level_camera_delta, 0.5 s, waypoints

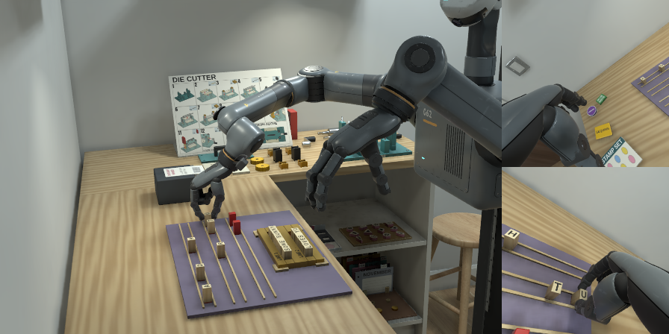R -130 587 1443, 0 100 0, -100 0 9, 3, tips 17 33 123, 25 62 125, 6 44 73, -13 41 64. L 141 338 900, 0 100 0, 97 0 26, 96, tips 17 13 122, 29 -106 123, 6 -107 125, -18 -107 121. Camera 1449, -1 31 95, 100 4 0

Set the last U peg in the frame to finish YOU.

R523459489500499500497t501505499i500496499m500500495r500501496 L500500500
